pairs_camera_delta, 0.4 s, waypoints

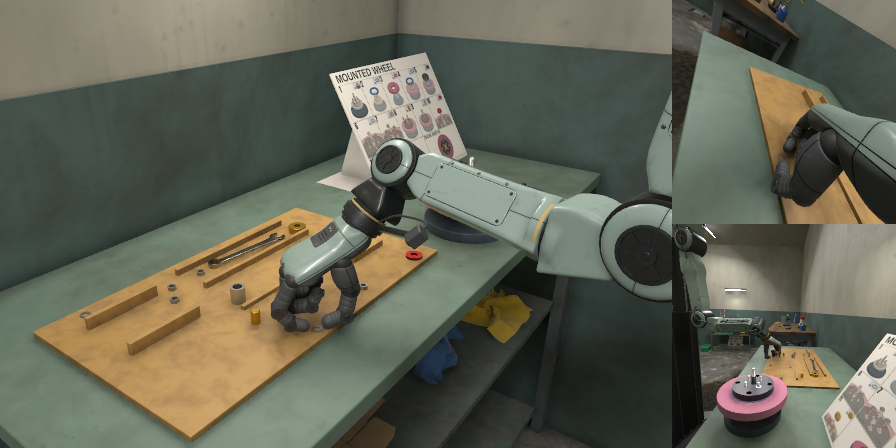R -30 152 850, -3 92 40, -97 7 -22, 6, tips 22 38 128, 24 75 130, 8 52 89, -13 49 79. Base. Camera 493, 0 -91 -41

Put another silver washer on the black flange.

position x=+0 y=+1 z=+0 grip=-6 thumb thumb_x=+0 thumb_y=+3 thumb_z=+0 index index_x=+0 index_y=-8 index_z=+0 middle middle_x=+0 middle_y=+0 middle_z=+0 ring ring_x=+0 ring_y=+0 ring_z=+0 | base forward=+0 left=+0 turn_left=+0.0
